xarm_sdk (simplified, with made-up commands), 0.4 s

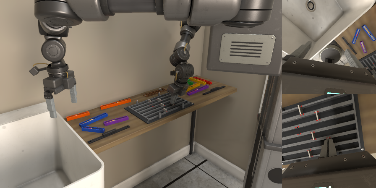R 325 -378 31, 29 -20 -93, -56 -83 0, 3. L 608 177 225, 0 0 -100, 0 -100 0, 110. Base. Camera 100 782 597, 31 -86 -41, -94 -33 -2
right.set_servo_cartesian([325.5, -378.0, 31.4, 179.9, -20.8, -33.7])
right.set_gripper_position(22)
left.set_servo_cartesian([608.0, 176.9, 225.2, -180.0, 0.0, 0.0])
left.set_gripper_position(850)
base.move(0.0, 0.0, 0.0)

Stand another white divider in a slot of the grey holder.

right.set_servo_cartesian([325.6, -378.3, 23.8, 179.9, -20.8, -33.6])
right.set_gripper_position(0)
